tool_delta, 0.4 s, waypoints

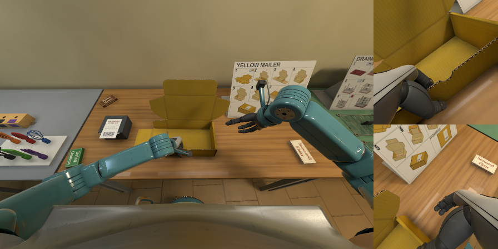R 200 422 290, -66 72 22, 75 64 15, 80, tips 15 -1 124, 21 94 126, 4 94 125. L -31 578 234, 17 96 -22, -4 -22 -97, 0, tips 17 -36 124, 22 -49 123, 5 -49 122. Base. Head 0 55. Camera 593, 0 82 58, 100 0 0

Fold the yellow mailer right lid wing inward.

R518491478523493528500t500500500i500500500m500500500 L495499508499499499500t500482493i499507497m500501500 B500500500
